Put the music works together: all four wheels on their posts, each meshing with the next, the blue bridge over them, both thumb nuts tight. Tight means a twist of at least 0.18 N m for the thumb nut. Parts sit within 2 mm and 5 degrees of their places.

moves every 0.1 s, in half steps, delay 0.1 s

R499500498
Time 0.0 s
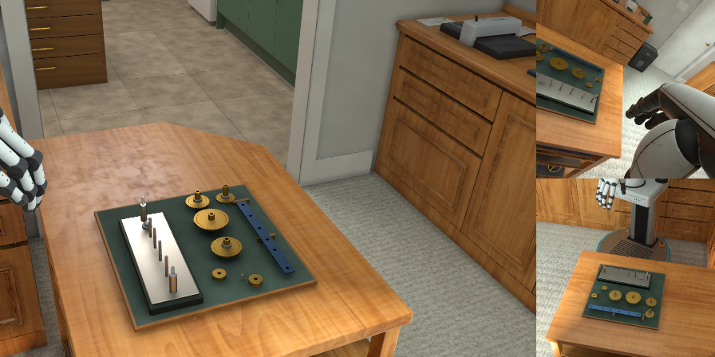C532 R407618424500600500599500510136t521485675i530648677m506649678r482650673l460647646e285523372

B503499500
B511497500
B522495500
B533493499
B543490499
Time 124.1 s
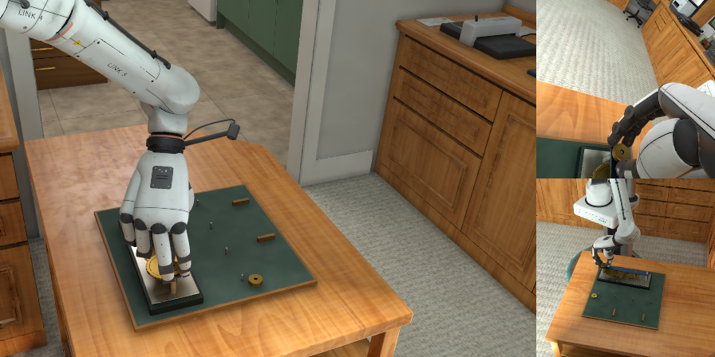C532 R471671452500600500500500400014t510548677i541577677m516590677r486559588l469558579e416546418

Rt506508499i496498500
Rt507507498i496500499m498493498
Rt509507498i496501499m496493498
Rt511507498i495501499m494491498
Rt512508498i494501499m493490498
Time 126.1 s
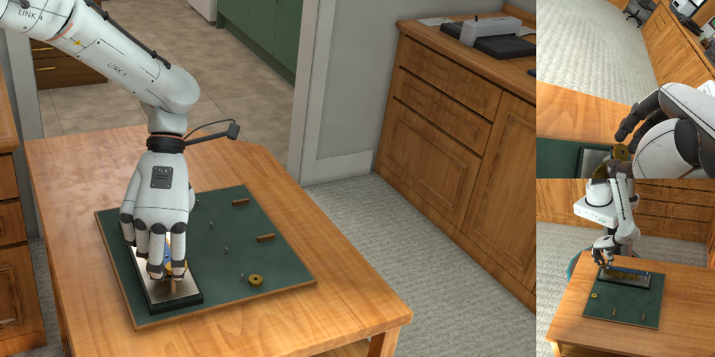C532 R471671452500600500500500400027t524542676i533592678m504588677r486558590l469557580e416546418

R497500499r500499502l500500502
R496500501t499502500i500499500r500500501l501498503
Rt500505500i500496500m500496500l501498503
Ri500496500
Rt500504500i500496500m500496500
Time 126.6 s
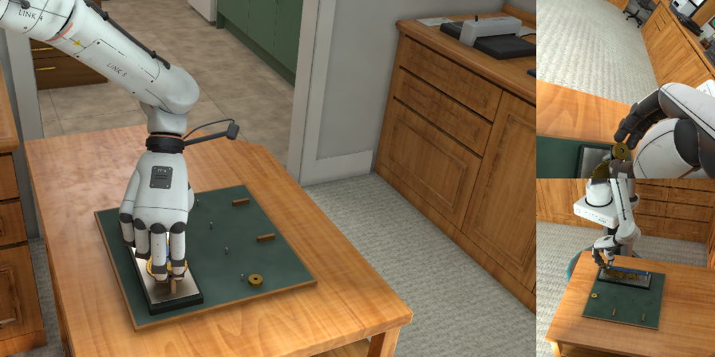C532 R471671453500600500500500400024t522544676i534589678m509589678r486557594l470555584e416547418

Rt500504500i499500500m500499500
Rt500502499i499498499
Rt501515495i499492497m500493497r500501497l500500498
Rt502527490i498486495m500487494r500500496l501501496
Rt503531489i498484495m499485494r500500496
Rt502522493i498488497m499489496r500500496l501501496
Rt502525491i498487496m499488495r500500496l501501497
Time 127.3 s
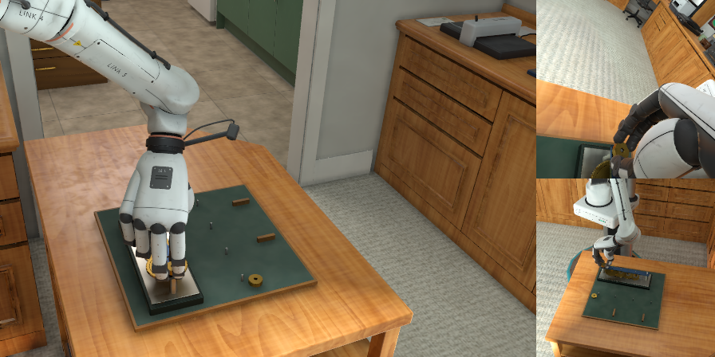C532 R471672453500600500500500400016t522549676i534586677m508586677r486557590l470556581e416547418

R499498496500508500500t502528489i497485495m500487494r500500496l501501497
R499498498500518500500t502530488i497484494m500487494r499501496l500501497
R499498498500522500500r499501496l500501497
R499498496500526500500r499501496l500501497
R499496496500526500500t504530488r500501496l500501497
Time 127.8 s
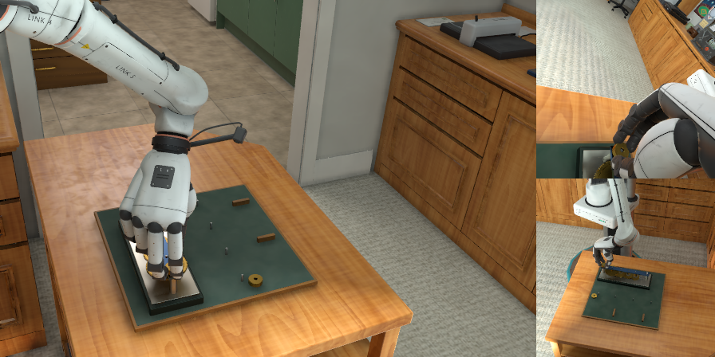C532 R471672453500600499486499401014t520549676i534585677m508585677r486558584l470558576e418548419

R499496496500526500500
R497496497502528499500
R497496497503528501500t508529489r500502499l500501499
R497496497501526502500
R497496499500524500500
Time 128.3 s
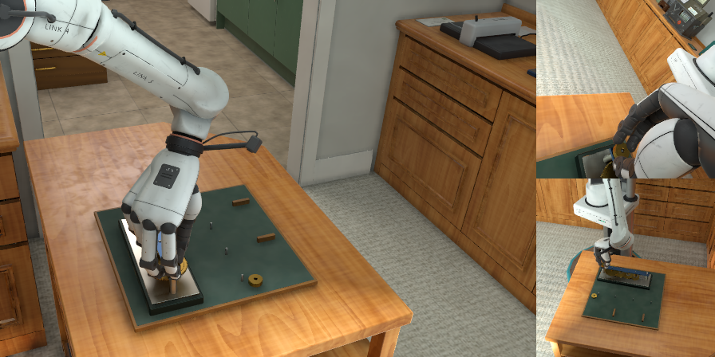C532 R471672453500600500462500408014t518550675i534584677m508585677r486559580l469560573e422551419

R497496499500524500500t509530488r499502499
R497496497502522499500
R497496497502520499500
R497496497500518500500
R497496499501520502500
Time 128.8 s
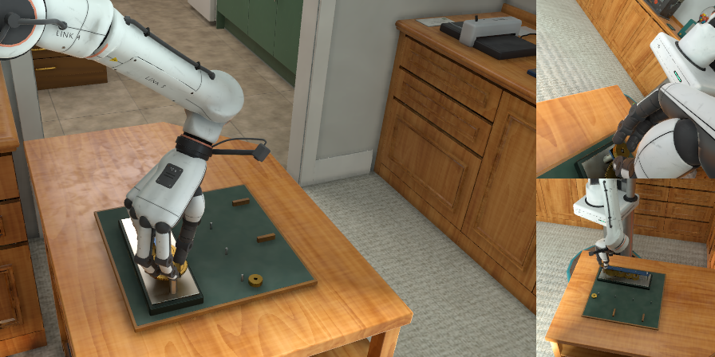C532 R471672452501600499444500417014t518550675i534584677m508586677r485561579l469560572e425553418

R497496497503520501500t511530489m500486494
R495496498502516499500
R496496499500510500500
R496496499500508500500
R497496499500508500500t512530488
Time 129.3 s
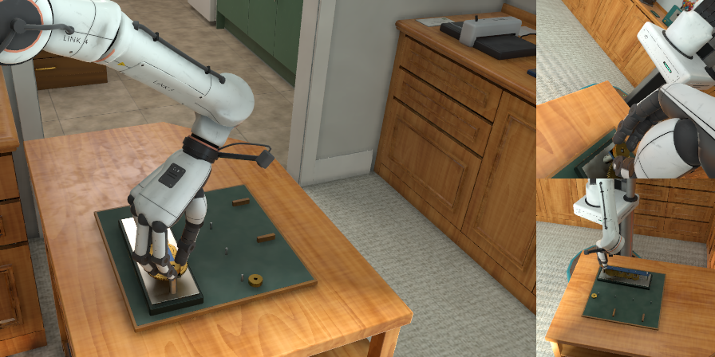C532 R471672452500600499434499425014t518550675i535584677m509586677r485561579l469560572e427554418

R497496499502508499500
R496496499502508499500
R496496499500508500500
R497496499501508502500
R497496499503508501500
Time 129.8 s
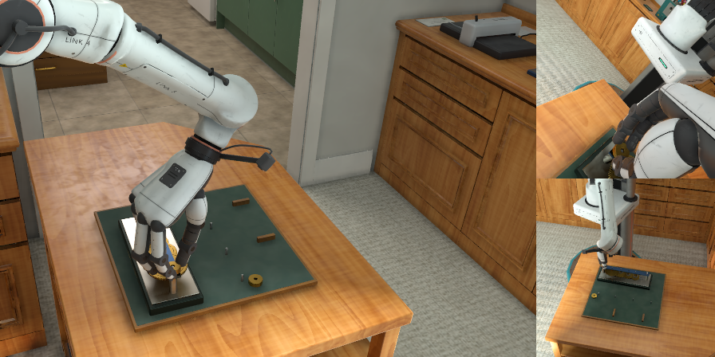C532 R472672452500600499429500430014t519550675i535584677m509586677r485561579l469560572e428554417

R496496499502508499500
R496496499500508500500t512530488m499485493
R496496499500508500500
R496496499500508500500
R496496499500508500500
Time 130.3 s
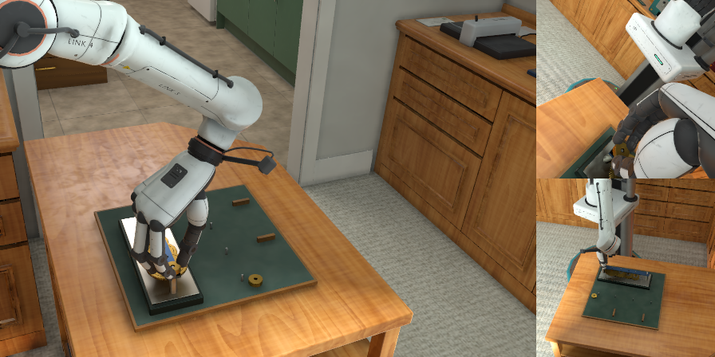C532 R472672452500600499425500434014t520550676i535584677m509586677r485561579l469560572e429554416

R496496499500510500500
R497498499500500500500
hold
hold
hold
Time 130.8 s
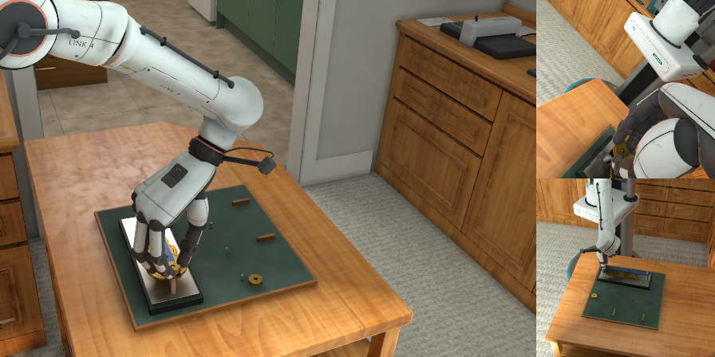C532 R472672452500600499425499434014t522550676i535584677m509586677r485561579l469560572e429555417

Rt512530488i496485494m499485493
Rt510524491i497488496m499488495
Rt504509497i499495498m500495498
Rt499500500i500501500m501500500
Rt499499500m500501500
Rt500499500i500502500m500502500
Rt500498500i500502500m500502500
Rt500494500i500505500m500505500r500499501l500499501
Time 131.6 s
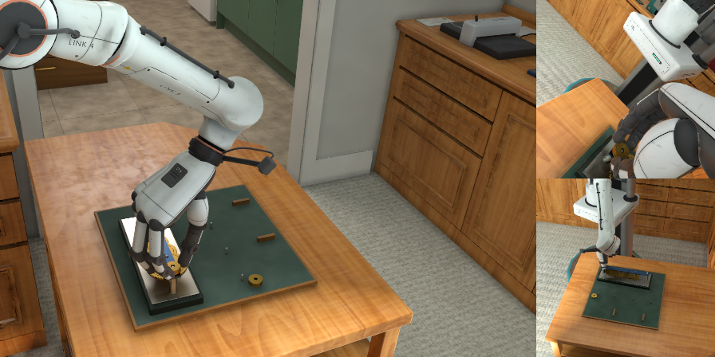C532 R471672452500600499424499435019t521547676i535587677m509588677r485561579l469560572e429555417

Rt500489500i500510500m500508500r500498506l501497504
Rt500491500i498510500m500506500r500498505l502495506
Ri499505500r500498509l501498505
Rt500499501i499500501r500500506
Rr500500505l500500502
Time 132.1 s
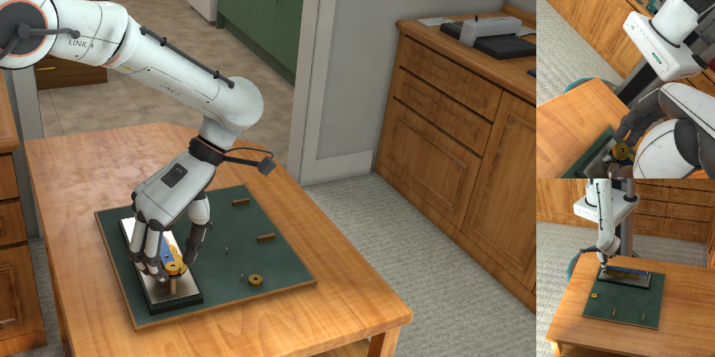C532 R471672452500600499424499435039t521537676i534597677m509596677r486558587l469556579e429555417

R499496496r500500503l501500502
R499486496r500500503l501500502
R499472498500498500500r500500502l501500502
R505460502500492500500r500499502l500500502
R514454504500484500500l500500503
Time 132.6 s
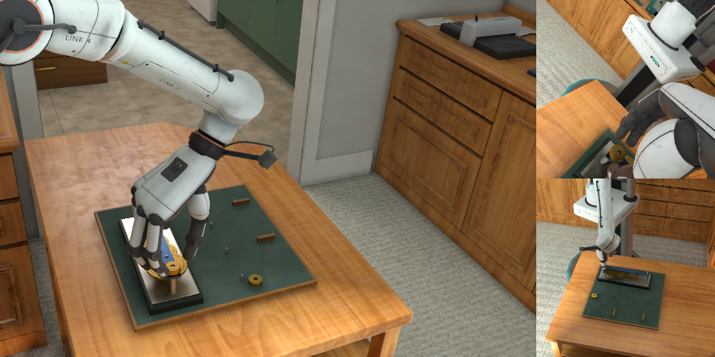C532 R472668452500600499425500434038t521537677i534596678m509596677r486558592l470556582e428553416

R529464509500476500500r500499501
R544482517500470500500l501500502
R551496518499466498500l501499501
R553500518499466498500
R551500518499466498500
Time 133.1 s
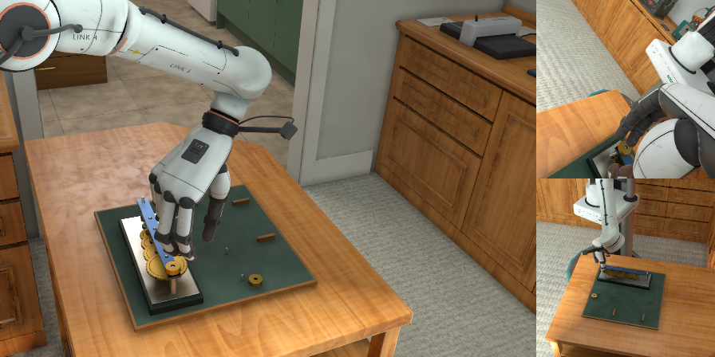C532 R482661456500600500444500417038t521537677i534596678m509596677r486557594l470556585e429556418

R551500520499466498500
R551500520501466497500
R553500518501466497500
R553502518501466497500
R551504518501466497500
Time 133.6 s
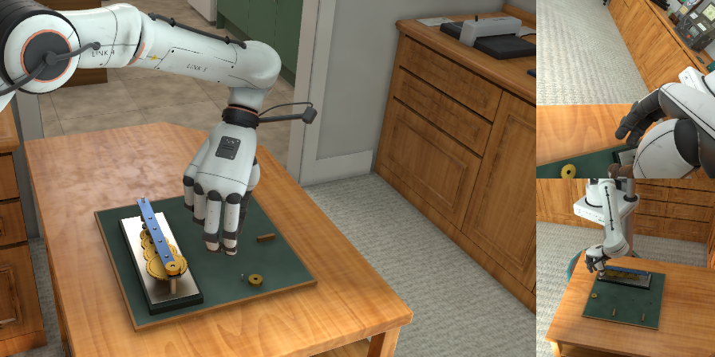C532 R497662462499600500474499404038t521537677i534596678m509596677r486557594l470555585e432565424

R546516516501466497500
R539530514501466497500
R527542510501470497500
R513552506501474497500
R504558501501484497500
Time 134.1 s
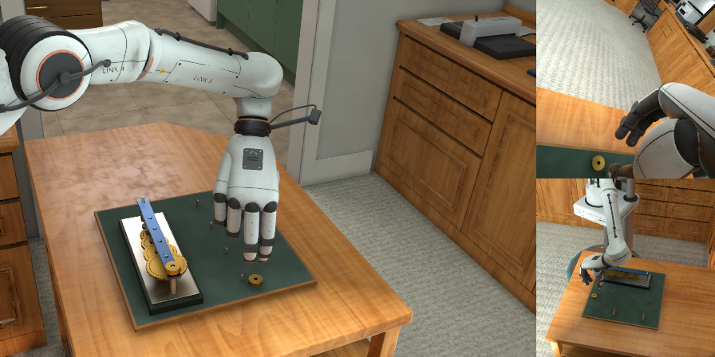C532 R507669466499600499503499400038t521537677i534596678m509596677r486557594l470555585e434572427

R500560500
R499548498
R497534499
R497516499
hold
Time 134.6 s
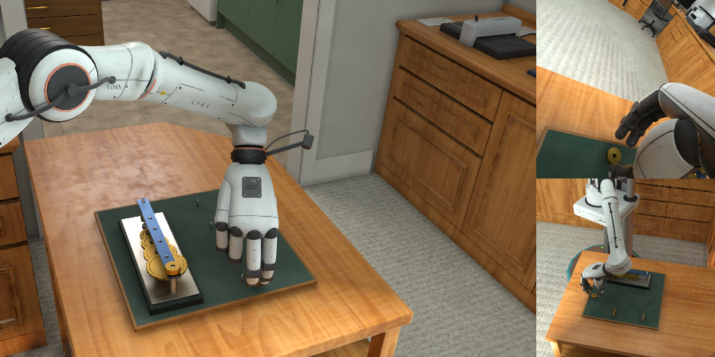C532 R508683466500600500508500400038t521537677i534596678m509596677r486557594l470555585e435577429

hold
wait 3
R499500498
R499502498
R499504496
R499506496
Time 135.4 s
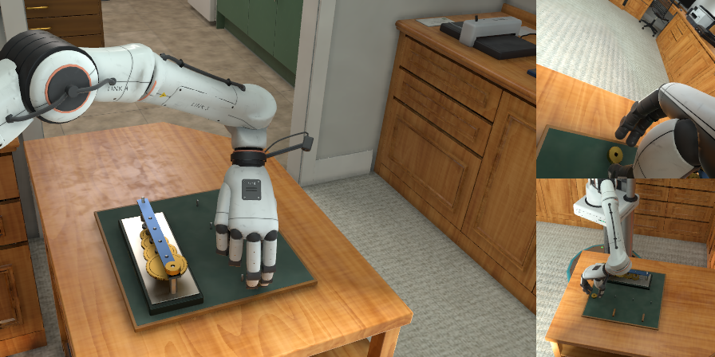C532 R508684466500600500508500400038t521537677i534596678m509596677r486557594l470555585e435578429

R497508499
R497508499
R497506499
R499506498
R499506498
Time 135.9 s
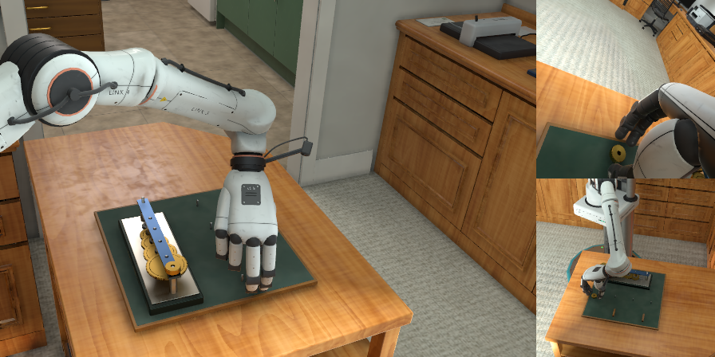C532 R508686466500600500508500400038t521537677i534596678m509596677r486557594l470555585e436579429

R497506499
R497506499
R497504499
hold
hold
